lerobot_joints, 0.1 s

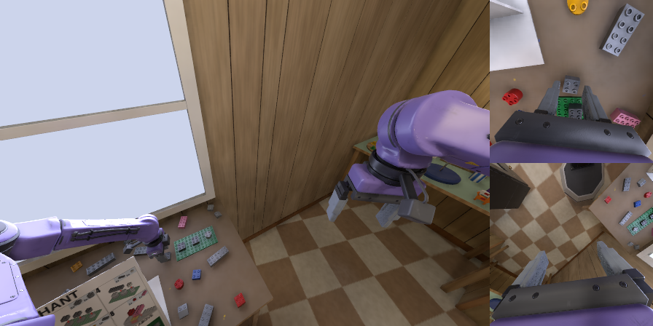R joints 152 54 61 118 -10 -118 97, 373 -201 489, 0 0 -100, 0 100 0, 94. L joints 110 66 25 104 -80 -50 -18, 405 402 45, 0 0 -100, 91 42 0, 43. Torso joints 825. Base. Camera 136 12 794, 78 10 -61, 13 -99 0
{"right_j1.pos": 152.0, "right_j2.pos": 54.0, "right_j3.pos": 60.8, "right_j4.pos": 117.8, "right_j5.pos": -9.7, "right_j6.pos": -118.4, "right_j7.pos": 96.6, "right_grip.pos": 100, "left_j1.pos": 109.8, "left_j2.pos": 66.2, "left_j3.pos": 25.4, "left_j4.pos": 103.6, "left_j5.pos": -79.6, "left_j6.pos": -50.3, "left_j7.pos": -17.9, "left_grip.pos": 46, "t1.pos": 824.9, "forward.pos": 0.0, "left.pos": 0.0, "turn_left.pos": 0.0}

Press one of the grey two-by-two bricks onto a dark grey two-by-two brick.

{"right_j1.pos": 152.0, "right_j2.pos": 53.9, "right_j3.pos": 60.8, "right_j4.pos": 117.8, "right_j5.pos": -9.7, "right_j6.pos": -118.4, "right_j7.pos": 96.6, "right_grip.pos": 100, "left_j1.pos": 108.6, "left_j2.pos": 65.4, "left_j3.pos": 25.7, "left_j4.pos": 103.0, "left_j5.pos": -79.9, "left_j6.pos": -49.1, "left_j7.pos": -17.9, "left_grip.pos": 46, "t1.pos": 824.9, "forward.pos": 0.0, "left.pos": 0.0, "turn_left.pos": 0.0}
